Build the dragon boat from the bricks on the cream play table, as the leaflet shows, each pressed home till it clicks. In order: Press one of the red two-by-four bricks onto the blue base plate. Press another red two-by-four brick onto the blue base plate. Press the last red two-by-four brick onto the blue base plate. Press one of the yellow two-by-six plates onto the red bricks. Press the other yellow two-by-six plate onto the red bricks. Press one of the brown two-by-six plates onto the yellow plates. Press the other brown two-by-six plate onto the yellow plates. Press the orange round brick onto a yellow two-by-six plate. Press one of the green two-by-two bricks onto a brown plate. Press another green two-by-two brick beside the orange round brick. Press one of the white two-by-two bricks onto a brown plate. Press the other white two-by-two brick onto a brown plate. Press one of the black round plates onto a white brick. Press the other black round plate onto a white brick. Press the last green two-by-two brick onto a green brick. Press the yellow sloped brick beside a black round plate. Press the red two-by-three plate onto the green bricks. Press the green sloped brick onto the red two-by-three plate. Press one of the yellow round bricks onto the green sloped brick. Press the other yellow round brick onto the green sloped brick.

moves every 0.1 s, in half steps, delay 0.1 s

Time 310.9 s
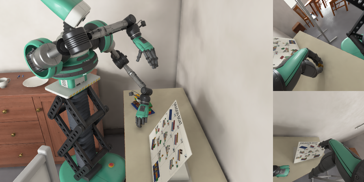C530 R509620532499600501579501438096t515488623i521606624m504606625r487607622l472604602e438572478 L499738554499600500531500595007t514465624i524444626m506442625r490459563l479460556e466663641

Lr500500497l501499498
L498498500
L500484502r500499497l500500498
L502468506500498498500
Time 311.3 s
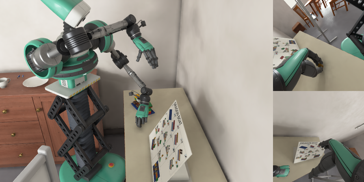C530 R509620532499600501579501438096t515488623i521606624m504606625r487607622l472604602e438572478 L499737554499600500531500595007t514465625i525444626m507442625r490459559l479459554e467662642

L505454522500490500500r500499497l500500498
L511446541500484500500
L516442559500478500500r499499498l500499498
L521440571500474500500t503484494i497510496m499507497
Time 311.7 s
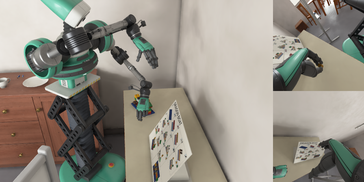C530 R509620532499600501579501439096t515488623i521606624m504606625r487607622l472604602e438572478 L501726562500600500520500598007t514465625i525444626m507442625r490458556l479459552e466654652

L521442579500472500500t504482494i497511496r500499499e483428569
L521444579500472502500t504481494m499508497e476426564
L521448577500474502500r500499500e471434552
L521454573500476500500
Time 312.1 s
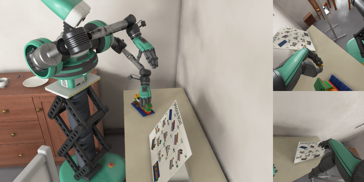C530 R509620532499600501579501439096t515488623i521606624m504606625r487607622l472604602e438572478 L505715577500600500502500600006t515465625i524444626m506443625r490457556l478458551e462642664

L518468563500480500500
L515480551500486500500
L510498531
L505512514502498500500
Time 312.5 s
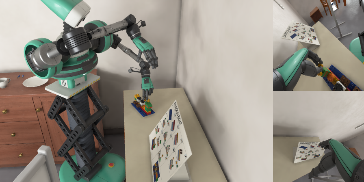C530 R509620532499600501579501439096t515488623i521606624m504606625r487607622l472604602e438572478 L508709590500600499489501599006t515464625i524444626m506443625r490457556l478458551e453635670

L502512504t503485495m500506497
Lt502487496i498510497m500505498
L500500500
Lm500505497
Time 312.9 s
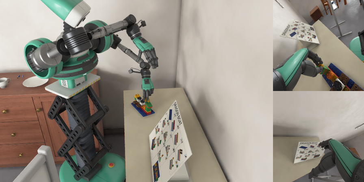C530 R509620532499600501579501438096t515488623i521606624m504606625r487607622l472604602e438572478 L509711591500600500489500599007t515465625i525444627m506443625r490457556l478458551e452635670

hold
hold
L510508505495500508500
L517516509489500513500
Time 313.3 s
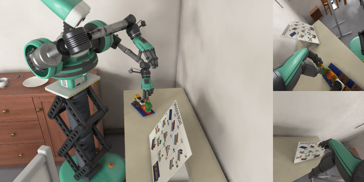C530 R509620532499600501579501439096t515488623i521606624m504606625r487607622l472604602e438572478 L509711591499600500489500599006t515465625i525444627m506443625r490457556l478458551e453635670

L513514507493500509500
L504510502t503487496i497510496m500505498
L500506500
L500502500500498500500t503486495
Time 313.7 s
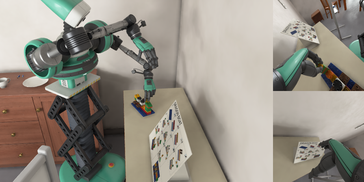C530 R509620532499600501579501439096t515488623i521606624m504606625r487607622l472604602e438572478 L511714592494600495489504599006t515465625i525445626m506443625r490457556l478458551e455637669

Lt503485495
hold
hold
L500504500
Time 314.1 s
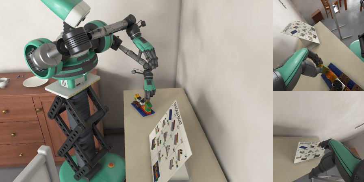C530 R509620532499600501579501439096t515488623i521606624m504606625r487607622l472604602e438572478 L511714592494600495488504599006t515465625i525445626m506443625r490457556l478458551e454637668

L500508500
L498512500t504484495i497511496m500506498
L498512500t504482494m500506497
Lt504481493i496512495m500507497
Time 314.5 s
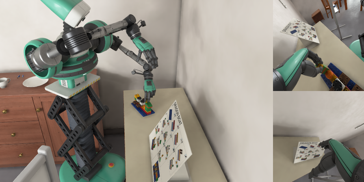C530 R509620532499600501579501439096t515488623i521606624m504606625r487607622l472604602e438572478 L511715592494600495488505599006t515465625i525445626m506443625r490457556l478458551e454638668

hold
L498506500
L500502502
L500502502
L500500500
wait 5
L500498500
L500494500
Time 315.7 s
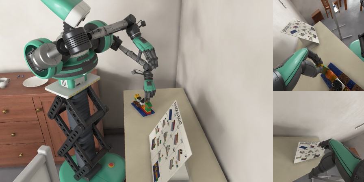C530 R509620532499600501579501438096t515488623i521606624m504606625r487607622l472604602e438572478 L511715592494600495488504599006t515465624i524444626m506443625r490457556l478458551e454638668

hold
hold
hold
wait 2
Lt502491498i498506498m500504499
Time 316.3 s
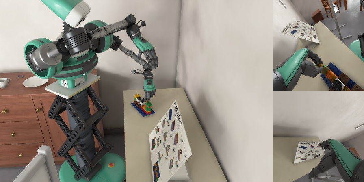C530 R509620532499600501579501438096t515488623i521606624m504606625r487607622l472604602e438572478 L511714592494600495488504599006t515465624i524444626m506443625r490457556l478458551e454638668

L500500500t500501500i500501500m500501500
Li500499500m500499500
L498498500t500501500i500499500m500498500
L498484500t500501500i500498500m500497500
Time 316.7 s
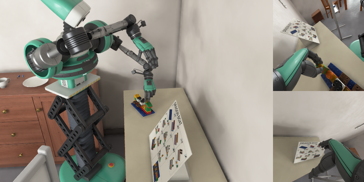C530 R509620532499600501579501438096t515488623i521606624m504606625r487607622l472604602e438572478 L511714592494600495488504599010t514467625i525443627m506442625r490457556l478458551e454638668

L500466502t500502500i500497500m500497500
L509452513t501508500i499490499m500492500r500501504l500501503
L518442529502502498500t501505500i499491499m500494500
L529438546504502496500i499495499r500502507l501502506
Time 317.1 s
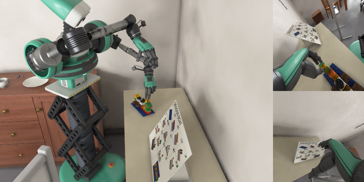C530 R509620532499600501579501439096t515488623i521606624m504606625r487607622l472604602e438572478 L512706594494600495488504599021t515472625i524436626m506435626r490458558l478459552e453636670

L538438556504500496500r500500504
L540440559504500496500r500499503l500500503e486508499
L538444558506500496500r500500502l500500502
L531454550
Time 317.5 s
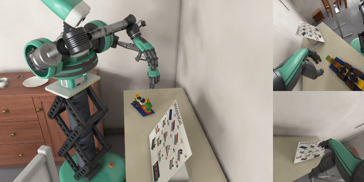C530 R509620532499600501579501439096t515488623i521606624m504606625r487607622l472604602e438572478 L520693606498600498489502599025t515473625i524433625m506433626r490458563l478460557e449635671

L527464540504500498500
L520476527r500501501l500500501
L511484517
L507492510r500501501
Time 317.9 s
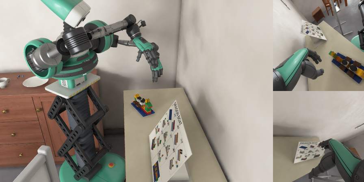C530 R509620532499600501579501438096t515488623i521606624m504606625r487607622l472604602e438572478 L525686614500600499488500599025t515473625i524433625m506433626r490459565l478461559e449635671

hold
hold
hold
hold
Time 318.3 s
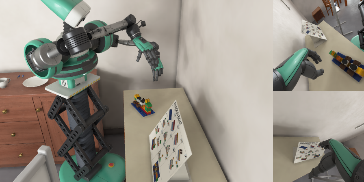C530 R509620532499600501579501438096t515488623i521606624m504606625r487607622l472604602e438572478 L525685615500600500489500599025t515473625i524433625m506433626r490460566l478460559e450634671

hold
hold
hold
hold
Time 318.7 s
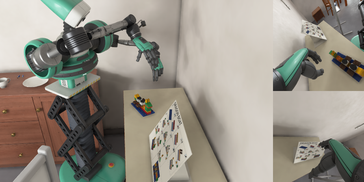C530 R509620532499600501579501438096t515488623i521606624m504606625r487607622l472604602e438572478 L525685615500600500489500599025t515473625i524433625m506433626r490460566l478460559e450634671

hold
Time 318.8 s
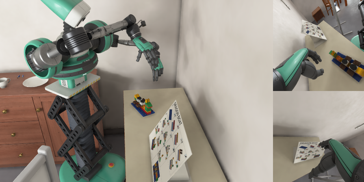C530 R509620532499600501579501438096t515488623i521606624m504606625r487607622l472604602e438572478 L525685615500600500489500599025t515473625i524433625m506433626r490460566l478460559e450634671

hold
hold
hold
hold
hold
hold
hold
hold
hold
L500498500
done
